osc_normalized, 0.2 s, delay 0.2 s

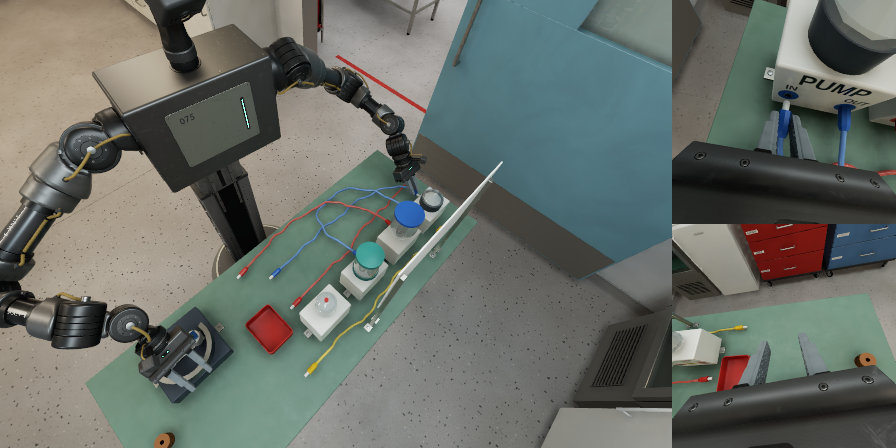R 545 -364 239, 73 17 -67, 23 -97 0, 40. L 423 597 49, 64 7 -77, 10 -99 0, 16. Base. Camera 767 -183 1077, -35 36 -87, 64 77 6

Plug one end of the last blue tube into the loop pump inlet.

[0.000, 0.000, 0.000, 0.000, 0.000, 0.000, 0.27, 0.091, 0.008, 0.000, -0.013, -0.008, 0.000, 0.99, 0.000, 0.000, 0.000]
